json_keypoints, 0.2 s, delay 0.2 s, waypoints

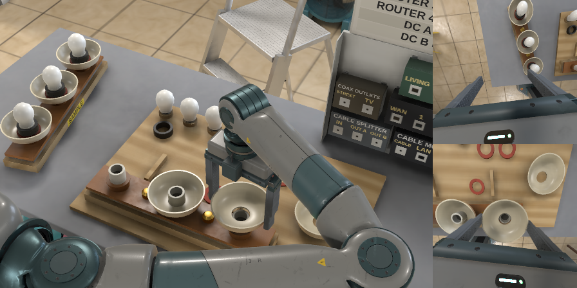R 450 -344 993, 0 0 -100, -18 -98 0, 120. L 564 409 1205, 0 0 -100, 0 -100 0, 128. Base. Camera -264 -633 1917, 65 31 -70, 43 -90 -1
{"right": {"points": [450.7, -343.5, 1113.2, 462.7, -274.5, 993.1, 438.0, -412.6, 993.3]}, "left": {"points": [564.2, 409.3, 1325.0, 564.0, 335.3, 1205.0, 563.9, 483.3, 1205.0]}, "base": [0.0, 0.0, 0.000]}

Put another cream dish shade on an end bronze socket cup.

{"right": {"points": [451.5, -343.4, 1107.7, 462.4, -283.8, 988.0, 439.9, -401.7, 987.4]}, "left": {"points": [563.6, 409.0, 1325.7, 563.6, 335.0, 1205.7, 563.5, 483.0, 1205.7]}, "base": [0.0, -0.4, 0.000]}
